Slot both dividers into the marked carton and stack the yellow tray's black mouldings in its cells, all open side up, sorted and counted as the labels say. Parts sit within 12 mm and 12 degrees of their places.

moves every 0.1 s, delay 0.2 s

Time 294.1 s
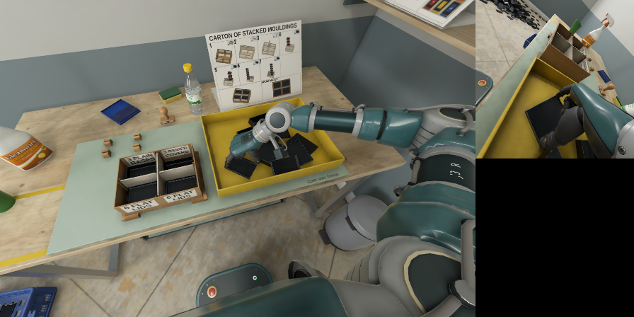C556 R504634337500600500400500493056t515499624i516597625m506544575r490540566l478539560e597564305

R495494502498510501500t501516499i501483499m500500498r500500498l501500498
R496494502499508501500t500505500i500496500m500500499r501500500l501500500
R498495500t501515499i501486499m500500498r500500498l500500498
R499496499t499495500i499506500m500500501r500500501l500500501
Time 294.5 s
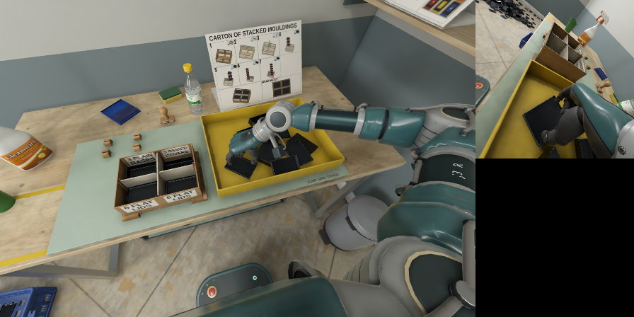C556 R503632338499600498400499502034t515512624i515579625m506544574r490540565l479539559e597564305

Ri500506500
R499499499500501500500
Rt500497500
hold
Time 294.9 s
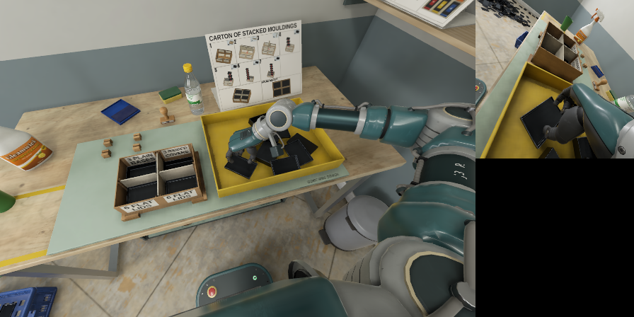C556 R503631338498600499400499503036t515512624i515582625m506544574r490540566l479539560e597563305

hold
R499507499501499499500
R499514499502499498500
R499516498
R499510499
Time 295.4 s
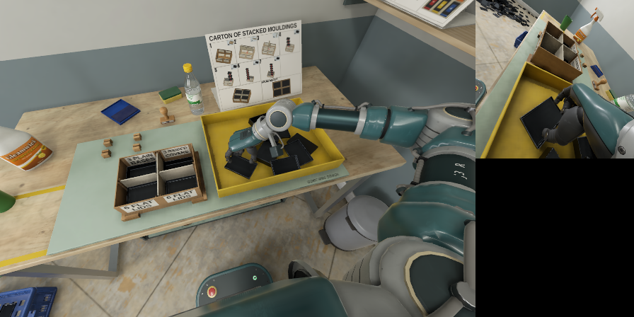C556 R503634338500600500400500503038t515510624i515583625m506544574r490540566l479539560e597564306

R499505499
hold
hold
R500501499i499501501
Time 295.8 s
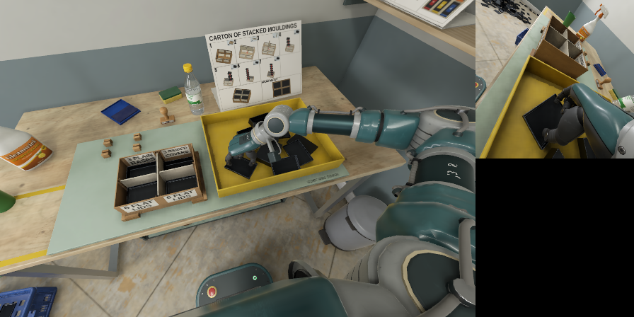C555 R503636338500600500400500503038t515510624i516583625m506544574r490540566l479539560e596565306

hold
hold
R500501499
Ri499502500
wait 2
Ri500501500
